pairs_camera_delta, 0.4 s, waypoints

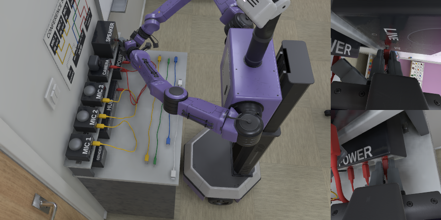R -195 -309 1592, -62 63 47, 9 -54 84, 11. L -223 -350 1509, -52 -58 63, 2 -75 -67, 11. Base. Camera 1271, -1 -51 -86

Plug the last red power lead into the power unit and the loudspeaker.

R: position x=+4 y=-2 z=-1 rotation rx=-0.2 ry=-0.2 rz=+0.1 grip=-11 | L: position x=+0 y=+1 z=-2 rotation rx=+0.1 ry=-0.4 rz=-0.6 grip=-11 | base forward=+1 left=+0 turn_left=+0.1
